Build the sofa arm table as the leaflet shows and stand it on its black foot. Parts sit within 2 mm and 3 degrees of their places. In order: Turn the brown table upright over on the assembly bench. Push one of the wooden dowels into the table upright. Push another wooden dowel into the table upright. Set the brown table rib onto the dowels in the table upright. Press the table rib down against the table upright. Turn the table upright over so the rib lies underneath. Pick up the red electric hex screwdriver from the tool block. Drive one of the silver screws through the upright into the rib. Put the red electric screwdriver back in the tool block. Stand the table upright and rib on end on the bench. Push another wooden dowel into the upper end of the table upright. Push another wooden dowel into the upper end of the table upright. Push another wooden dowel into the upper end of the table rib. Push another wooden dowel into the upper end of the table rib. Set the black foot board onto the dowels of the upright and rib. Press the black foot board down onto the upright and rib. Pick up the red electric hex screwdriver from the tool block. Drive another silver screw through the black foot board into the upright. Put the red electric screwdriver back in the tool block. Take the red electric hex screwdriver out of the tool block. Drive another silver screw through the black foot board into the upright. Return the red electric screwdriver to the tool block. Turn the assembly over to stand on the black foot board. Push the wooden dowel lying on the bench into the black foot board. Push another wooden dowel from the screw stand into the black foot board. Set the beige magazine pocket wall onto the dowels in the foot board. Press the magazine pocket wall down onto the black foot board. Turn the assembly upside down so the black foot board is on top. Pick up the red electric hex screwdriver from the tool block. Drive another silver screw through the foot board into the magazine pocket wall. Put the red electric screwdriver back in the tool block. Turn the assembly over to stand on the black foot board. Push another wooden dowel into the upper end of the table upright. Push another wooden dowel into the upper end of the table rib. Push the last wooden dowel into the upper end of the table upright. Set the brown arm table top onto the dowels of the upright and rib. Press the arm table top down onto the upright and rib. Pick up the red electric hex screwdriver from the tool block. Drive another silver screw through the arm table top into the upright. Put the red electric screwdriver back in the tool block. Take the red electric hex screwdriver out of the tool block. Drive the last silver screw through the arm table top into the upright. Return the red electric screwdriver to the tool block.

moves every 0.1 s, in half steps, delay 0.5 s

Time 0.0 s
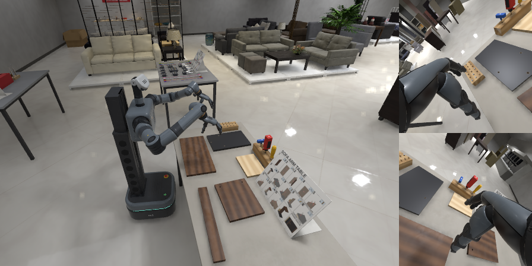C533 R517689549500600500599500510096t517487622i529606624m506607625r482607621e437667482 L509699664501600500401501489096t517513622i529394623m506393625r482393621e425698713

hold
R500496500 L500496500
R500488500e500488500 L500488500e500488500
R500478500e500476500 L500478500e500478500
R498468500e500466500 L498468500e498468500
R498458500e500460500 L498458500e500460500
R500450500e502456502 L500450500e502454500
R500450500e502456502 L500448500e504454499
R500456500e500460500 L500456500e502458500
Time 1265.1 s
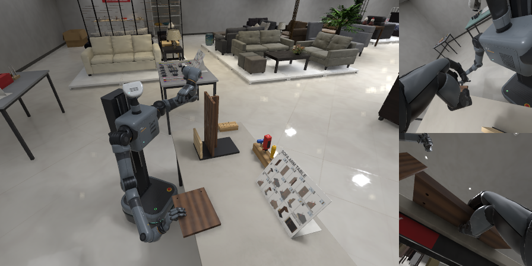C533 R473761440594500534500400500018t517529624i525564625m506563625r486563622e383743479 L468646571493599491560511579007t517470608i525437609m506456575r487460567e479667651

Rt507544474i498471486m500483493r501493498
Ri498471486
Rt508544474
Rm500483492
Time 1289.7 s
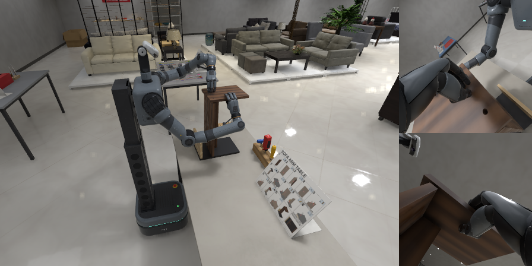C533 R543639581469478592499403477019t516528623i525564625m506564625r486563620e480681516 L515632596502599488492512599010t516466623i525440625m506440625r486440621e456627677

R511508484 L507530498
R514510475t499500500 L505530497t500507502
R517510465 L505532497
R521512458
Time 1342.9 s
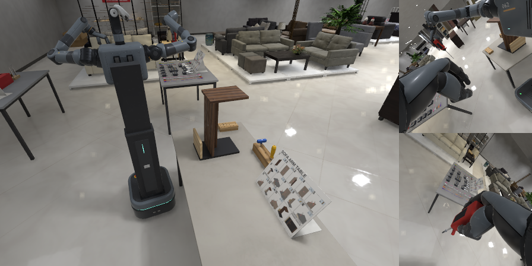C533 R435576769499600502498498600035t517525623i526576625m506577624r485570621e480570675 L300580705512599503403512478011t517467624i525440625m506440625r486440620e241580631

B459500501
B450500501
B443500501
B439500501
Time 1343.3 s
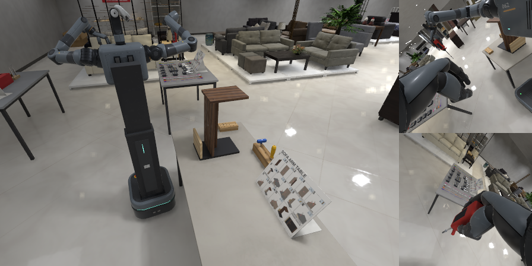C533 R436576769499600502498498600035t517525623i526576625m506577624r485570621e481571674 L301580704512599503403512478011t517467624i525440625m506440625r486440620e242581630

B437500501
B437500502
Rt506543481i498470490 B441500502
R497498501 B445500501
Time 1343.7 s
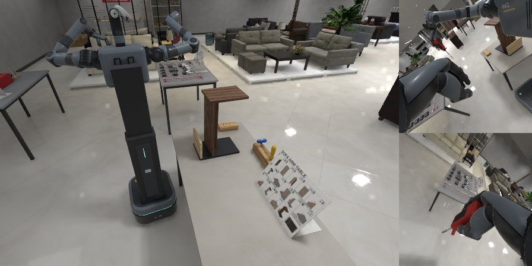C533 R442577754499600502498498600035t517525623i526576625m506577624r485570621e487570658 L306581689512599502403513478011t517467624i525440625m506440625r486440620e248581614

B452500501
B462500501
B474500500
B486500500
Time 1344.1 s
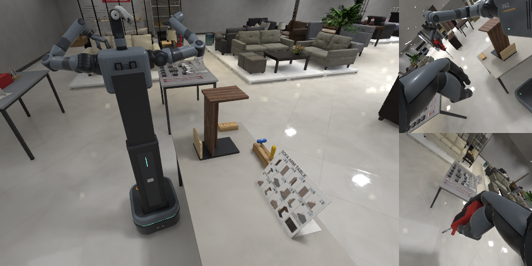C533 R453576724499600503497497600035t517525623i526576625m506577624r485570621e499571627 L318580659512599503403512477011t517467624i525440625m506440625r486440620e260581582

B496500498
Rt508544480 B502500493
R496500507498500499500 B503500484
B502500474
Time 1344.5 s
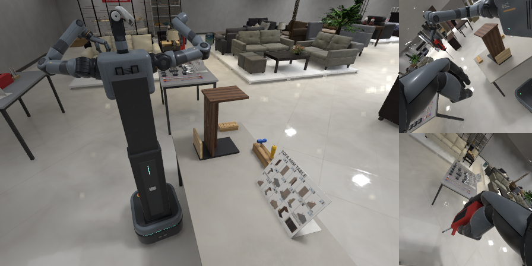C533 R460576706498600503497497600035t516524623i526575624m506576624r485570621e504571614 L324580641512599503403512477011t517467624i525440625m506440625r486440620e266581568

L506496492 B502500466
R509494489 B503500459
L506498496 B504500452
R502500501 B505500446
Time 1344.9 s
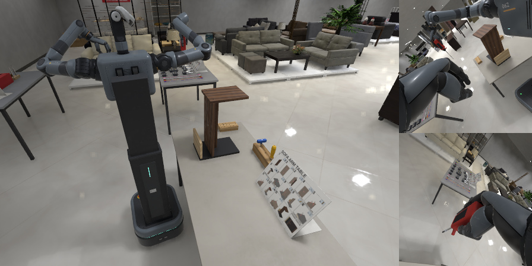C533 R461576704499600503498497600035t516524623i526575624m506576624r485570621e506571610 L325580639512599503403512478011t517467624i525440625m506440625r486440620e267581566

L498502506 B505500441
B505500436
B506499430
B506499426
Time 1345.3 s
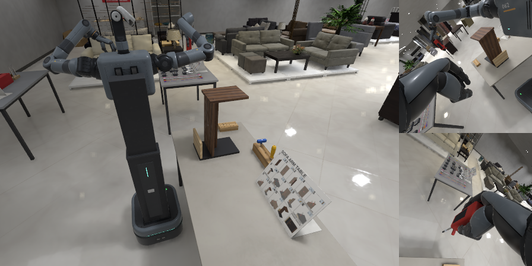C533 R479576696499600502509498600035t516524623i526575624m506576624r485570621e513570596 L337580647512599502401512489011t517467624i525440625m506440625r486440620e271581584

L505498495 B506499423
B507499420
R500498498 B507499417
B507499417
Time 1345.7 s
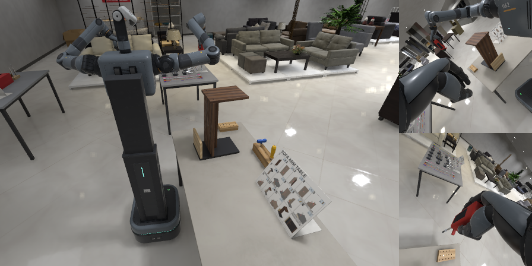C533 R502576684500600502525498597035t516524623i526575624m506576624r485570621e519571581 L353580659513599499401513505011t517467624i525440625m506440625r486440620e277581603

B507499418
B507499419
B506499420
L497498497 B506499422
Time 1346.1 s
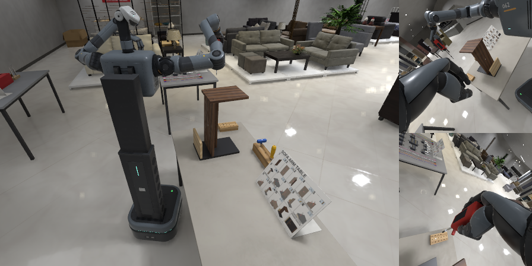C533 R535576653500600502549498587035t516524623i526575624m506576624r485570621e524571546 L385580668512599496406512530011t517467624i525440625m506440625r486440620e299581638

Rt509544480 B506499427
B506499431
R496496502 B505499436
B505499442
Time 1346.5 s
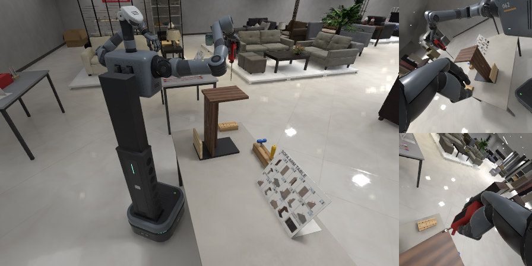C533 R557576618501600502569498572035t516524623i526575624m506576624r485570621e520571517 L416580670510599493416512553011t517467624i525440625m506440625r486440620e326581662

B504499447
R496496501 B504499453
B503499460
R497496503 L496500501 B502499468
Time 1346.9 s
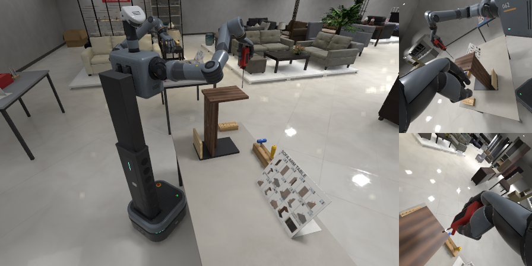C533 R568576587501600502582498557035t517524623i526575624m506576624r485570621e513571498 L440580665509599491428512569011t517467624i525440625m506440625r486440620e346581674

B502499476
B501499484
R497496506 L496500504 B500499492
hold
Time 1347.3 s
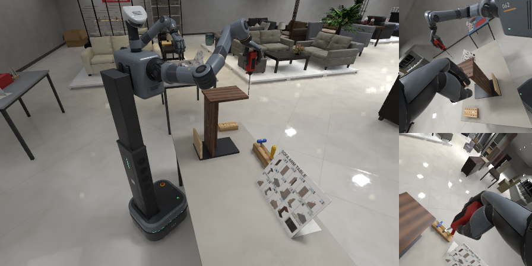C533 R573576559501600502591498542035t518524623i526575624m506576624r485570621e504571481 L459580658507599490441512580011t517467624i525440625m506440625r486440620e368581682

L496498501
hold
hold
Rt506545480m500483495 B500500500
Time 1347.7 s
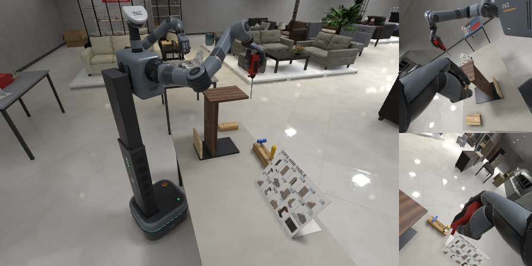C533 R573576546501600502594498535035t518524623i526575624m506576624r485570621e498570473 L468580653506599490447512584011t517467624i525440625m506440625r486440620e379581685

E509500
E532500
E565501
E598502
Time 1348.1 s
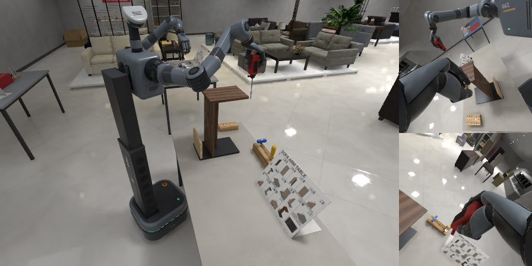C533 R573576546502600502594498535035t518524623i526575624m506576624r485570621e498570473 L467580654507599489447512584011t517467624i525440625m506440625r486440620e379581685

E623502
E636503
E633503
E616502
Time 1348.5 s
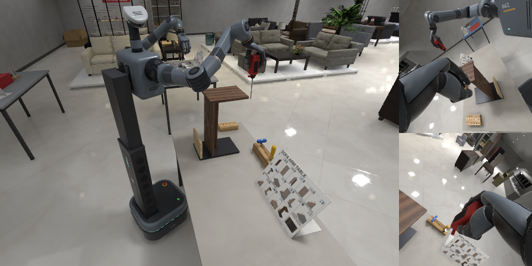C533 R573576546502600502594498535035t517524623i526575624m506576624r485570621e498570473 L467580653507599489447512584011t517467624i525440625m506440625r486440620e379581685

E587502
E551501
hold
hold
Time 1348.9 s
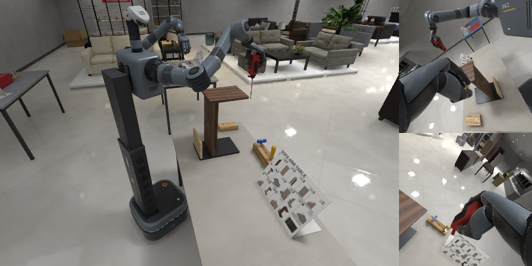C533 R573576546502600502594498535035t517524623i526575624m506576624r485570621e498570473 L467580653507599489447512584011t517467624i525440625m506440625r486440620e379581685

hold
hold
hold
hold
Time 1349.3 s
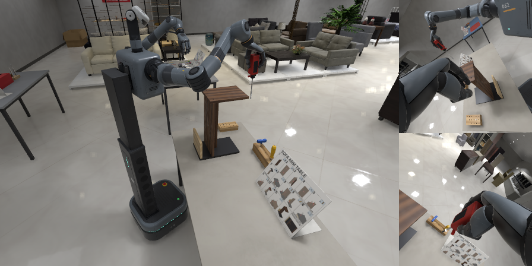C533 R573576546502600502594498535035t517524623i526575624m506576624r485570621e498570473 L467580653507599489447512584011t517467624i525440625m506440625r486440620e379581685

R484496507500486500500 L513514486500504500500
R471496514500470500500 L528530471500508500500
R466498516500466500500 L533534466500508500500
R467498514500466500500 L536534464500508500500
R467498514500466500500 L533534466500510500500
R466496516500466500500 L531534468500508498500
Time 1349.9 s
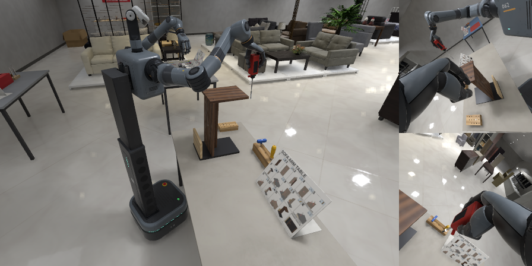C533 R573576546502600502594498535035t517524623i526575624m506576624r485570621e498570473 L467580653507599489447512584011t517467624i525440625m506440625r486440620e379581685

R464494517500466500500 L531534468500508498500
R464496517502466500500 L531532466500510498500
R464498515502464500500 L531532466500508500500
R466498516500466500500 L533534466500508500500
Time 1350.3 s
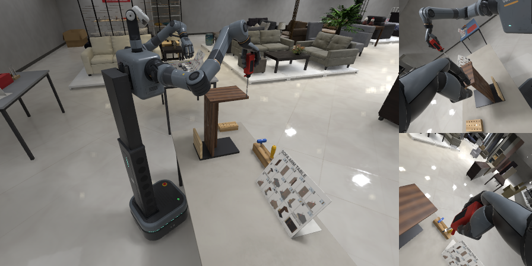C533 R565576550501600502581498559035t517524623i526575624m506576624r485570621e498577473 L476588646505599489454512588011t517467624i525440625m506440625r486440620e388585684

R466496516500466500500 L533534466500508498500
R466496516500466500500e504502503 L533534468500508498500
R466496516500466500500e504498503 L533534468500508500500e535506487
R464496515500466500500e505498505 L531534466500510500500
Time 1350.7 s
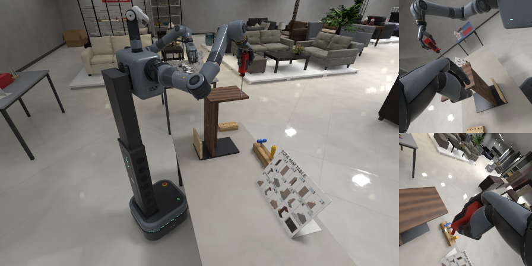C533 R558576553501600503563498578035t517524623i526575624m506576624r485570621e499580474 L483595639505599489460512591011t517467624i525440625m506440625r486440620e396589682

R466496516500466500500e505500503 L531532468500508498500
R466498516500466500500e507500506 L533534468500508498500
R466496516500466500500e507496506 L533534466500508500500
R466496516502466500500 L533534466500508500500
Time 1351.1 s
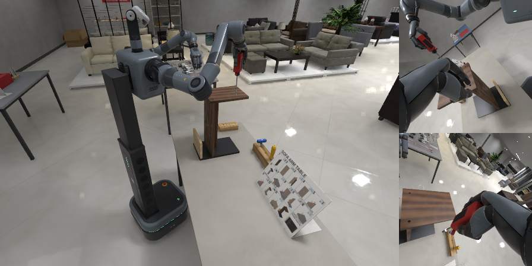C533 R551576556500600502543498590035t517524623i526575624m506576624r485570621e500581474 L490602632504599489465512593011t517467624i525440625m506440625r486440620e403591680

R466496516502466500500 L531536469500508498500
R466496516500466500500 L526536473500508498500
R466496518500466500500 L518534479
R464496517500466500500 L508530489498502498500
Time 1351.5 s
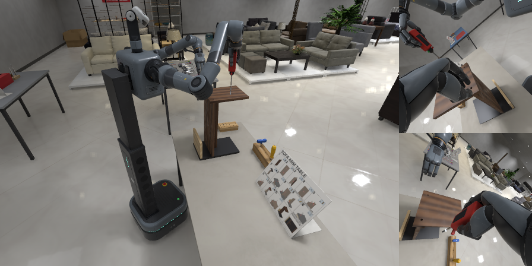C533 R544576560500600502518498598035t517524623i526575624m506576624r485570621e501581476 L498610625503599488471512595011t517467624i525440625m506440625r486440620e411593676

R464496515500466500500 L501528496
R464496517500466500500 L498528500500500500500
R464496517500466500500e510482512 L498530500
R466496516500466500500 L500526500
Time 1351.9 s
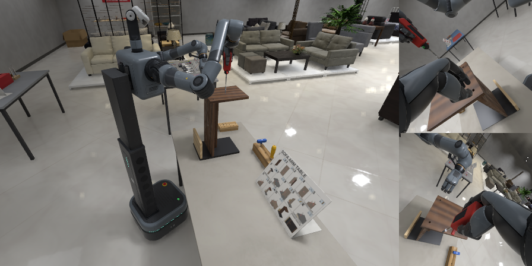C533 R537576563499600502491498600035t517524623i526575624m506576624r485570621e503580478 L505618618502599488477512597011t517467624i525440625m506440625r486440620e419595671

R466498516502466500500 L500516500
R468500516502468502500
R475508511500476502500
R482516507500484500500
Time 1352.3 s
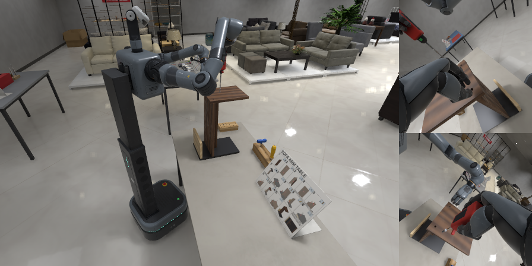C533 R529576566499600502465498594035t517524623i526575624m506576624r485570621e505578480 L506625616503599488478512597011t517467624i525440625m506440625r486440620e420598669

R489520504
R496520501500498500500
R498512498
hold
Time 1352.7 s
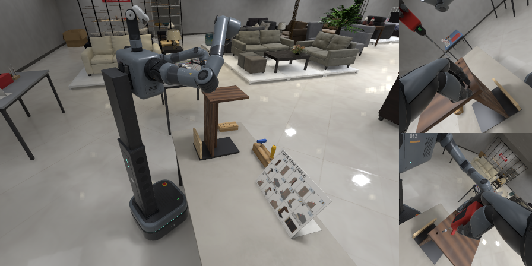C533 R522576570498600501443498582035t517524623i526575624m506576624r485570621e508575484 L506629616502599488478512597011t517467624i525440625m506440625r486440620e419599668

hold
hold
hold
hold
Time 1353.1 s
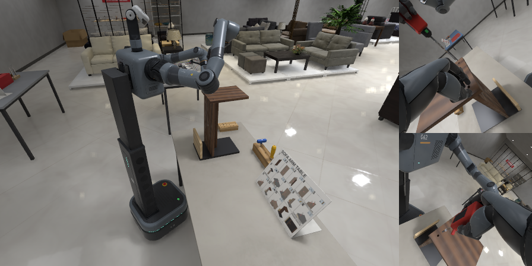C533 R520580571498600501437498577035t517524623i526575624m506576624r485570621e509578485 L506629617503599488478512597011t517467624i525440625m506440625r486440620e419599669

L498498500
R498496500 L496496499
hold
hold
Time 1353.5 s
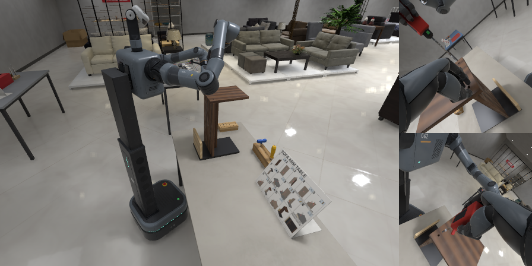C533 R520581571497600501437498577035t517524623i526575624m506576624r485570621e509579485 L506629617503599488478512597011t517467624i525440625m506440625r486440620e419599669

hold
R499504496500500498500
R498510491499500496500 L500500500
R498512491496500497500
R497512493496500497500
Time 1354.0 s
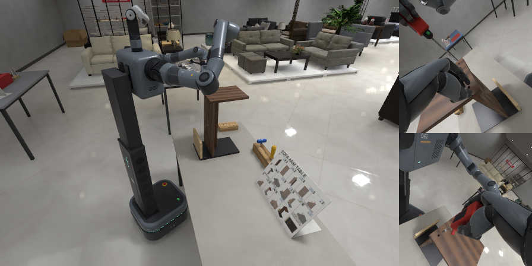C533 R520581571497600501437498577035t517524623i526575624m506576624r485570621e509578485 L506628616503599488478512597011t517467624i525440625m506440625r486440620e419599669

R499512496
R498508500e495498493
R498506500
R498506500
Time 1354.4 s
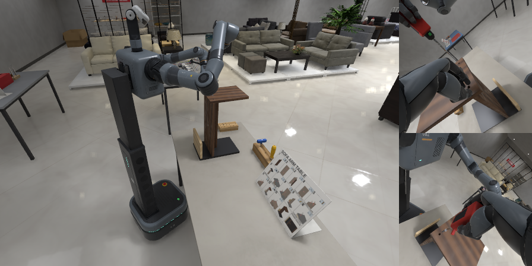C533 R520583569499600500437500577035t517524623i526575624m506576624r485570621e508579483 L506628617502599488478512597011t517467624i525440625m506440625r486440620e419599669

R498504500
hold
hold
hold
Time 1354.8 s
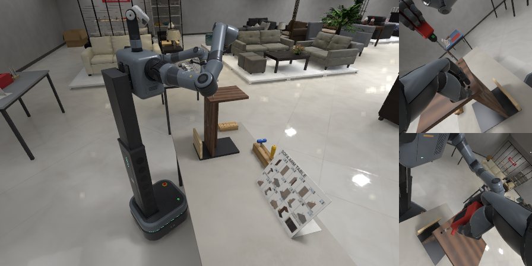C533 R519585569500600499437501577035t517524623i526575624m506576624r485570621e507580482 L506628617502599488478512597011t517467624i525440625m506440625r486440620e419599669

R500502502 L500506500
R500506502 L502510500
R500508502 L502512498
R500508502 L502512498
R498510500 L502512498
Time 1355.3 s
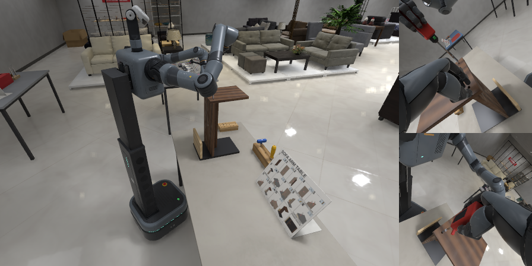C533 R519586569500600499437501577035t517524623i526575624m506576624r485570621e507580482 L506628616503599488478512597011t517467624i525440625m506440625r486440620e419599669

R498512500 L502512498
R498514500 L502512500
R498514500 L502512500
L500510498
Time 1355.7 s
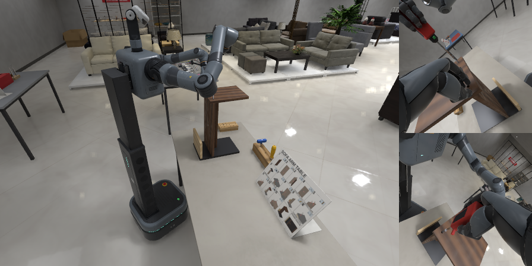C533 R520588569500600499437501577035t517524623i526575624m506576624r485570621e507581482 L507630616502599488478512597011t517467624i525440625m506440625r486440620e419600668

R500500500 L500508498
L500506500
R498498500 L498508500
Lm500499500
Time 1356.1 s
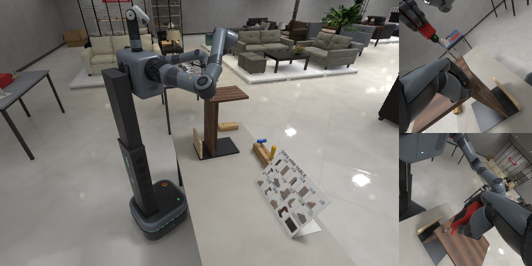C533 R520592569500600499437501577035t517524623i526575624m506576624r485570621e506583481 L508634616502599488478512597011t517467624i525440625m506440625r486440620e420601667

Lt500499499
hold
Lt499499499
Lm500499501
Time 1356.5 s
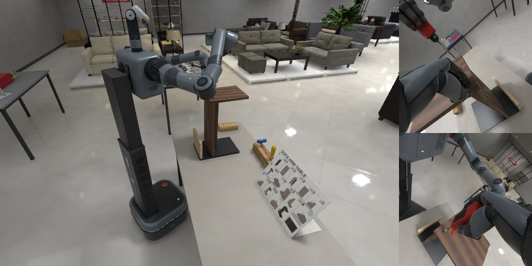C533 R519592569500600499437501577035t517524623i526575624m506576624r485570621e506583481 L508635616503599488478513597011t517467624i525440624m506441624r486440620e420602667

hold
R500500500 L500508502t500499500
R500504500 L500510502
R502508500 L500512502t500499500
R502508502 L498516502i500499501
R502510502
L500516502m500498501
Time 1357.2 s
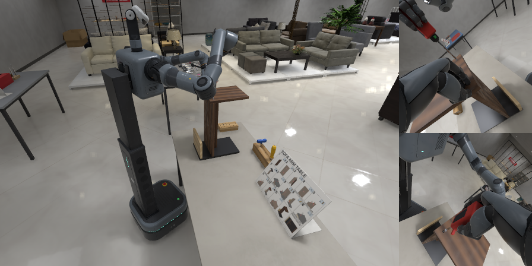C533 R519592569500600499437501577035t517524623i526575624m506576624r485570621e506584481 L508635616503599488478513597010t516467623i525440624m506440624r486440620e420602667

Rt507544479i498472491
R506512501 Lt501499500i500498500
hold
hold
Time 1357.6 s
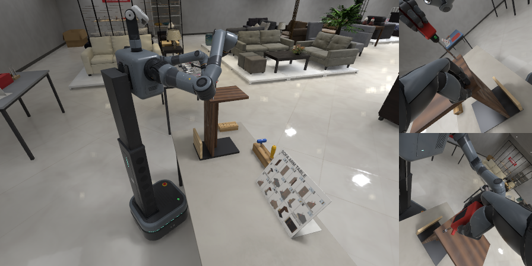C533 R519593569500600499437501577035t517524623i526575624m506576624r485570621e506584481 L508635616503599487478513597010t516467623i525440624m506440624r486440620e420602667

R504510503t512544480m499481494
Lt501499501i500498501
R506510501
R506510501t513544479m499481494
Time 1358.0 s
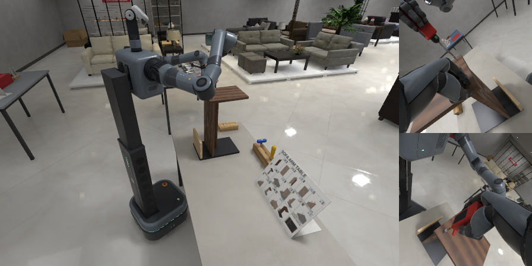C533 R519593569500600500436501577035t513524623i526575624m506577624r485570621e506584481 L508635616503599487478513597010t516467623i525440625m506440625r486440620e420602667

hold
R504510503 Lm500499501
Lt500500499
R504508501
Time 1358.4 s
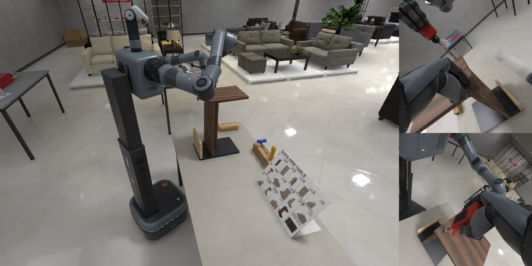C533 R519593569500600499436501577035t513524623i526575624m506577624r485570621e506584481 L508635616503599487478513597010t517467624i525440624m506440624r486440620e420602667

hold
R506508501
Lt501500500
R504508503t513545479m499481494
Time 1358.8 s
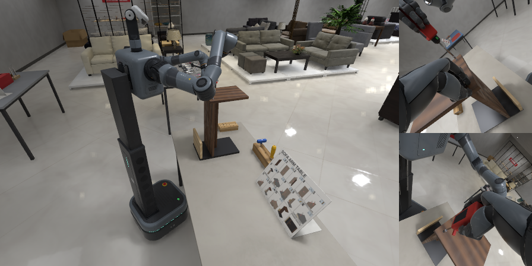C533 R519594569500600499436501577035t514524623i526575624m506577624r485570621e506585481 L508635616503599487478513597010t517466624i525440625m506439625r486440620e420602667

hold
hold
Li500497501
R504508501
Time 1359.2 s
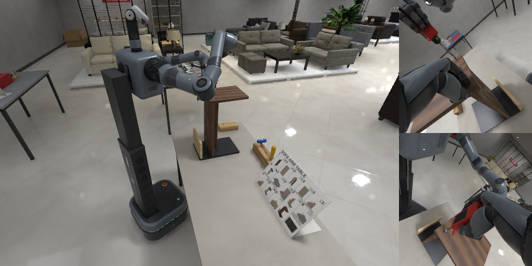C533 R519594569500600499436501576035t514524623i526575624m506577624r485570621e505585481 L508635616503599487478513597010t517466623i525440625m506440624r486440620e420602667

Lt500501500
Rt514545479m499481494
R504508503
Lt499500500
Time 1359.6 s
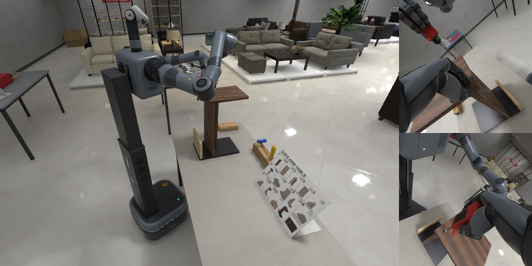C533 R519595569500600499435501576035t514524623i526575624m506577624r485570621e505585481 L508635616503599487478513597010t517467623i525440625m506440624r486440620e420602667

hold
R505508503
Lt500499500
R504508501
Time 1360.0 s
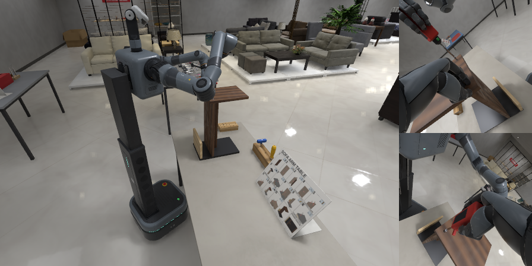C533 R519595569500600499435501576035t514524623i526575624m506577624r485570621e505585481 L508635616503599487478513597011t517467623i525440625m506440624r486440620e420602667

hold
R504508503
R504510503
hold
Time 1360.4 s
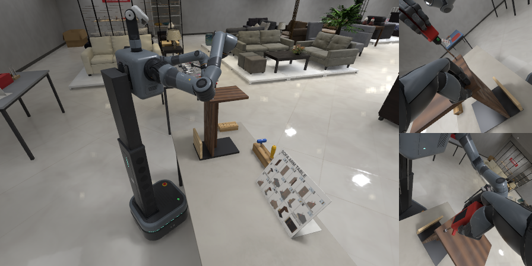C533 R519595569500600499435501576035t516524623i526575624m506577624r485570621e505585481 L508635616503599487478513597011t517467623i525440625m506440624r486440620e420602667

hold
Li500496501
R505510503
hold
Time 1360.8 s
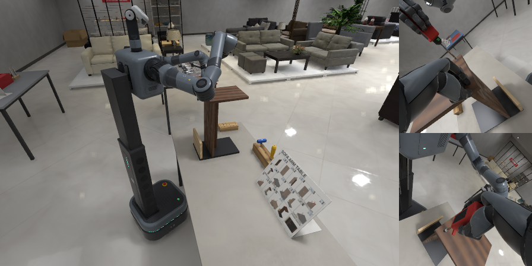C533 R519595569501600499435501576035t516524623i526575624m506577624r485570621e505585481 L508635616503599487478513597011t517467624i525440625m506440625r486440620e420602667

R504510501
R504512501t513545478m499482494
hold
hold
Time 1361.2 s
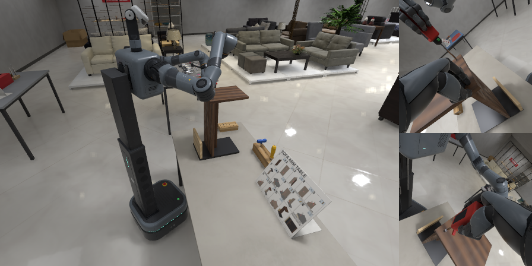C533 R519596569501600499435501576035t516524623i526575624m506577624r485570621e505586481 L508635616503599487478513597011t517467624i525440625m506440625r486440620e420602667

Lm500500502
hold
R504512503
Lm500499501
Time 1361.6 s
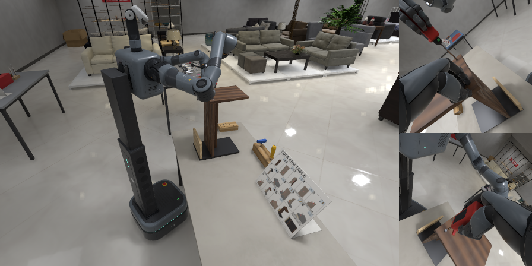C533 R519596569501600499435501576035t516524623i526575624m506577624r485570621e505586481 L508635616504599487478513597011t517467623i525440625m506439625r486440620e420602667

R505512503 L502518502
R505512503 Lt501499500i500499500m500498501
R505512503
Lm500498501
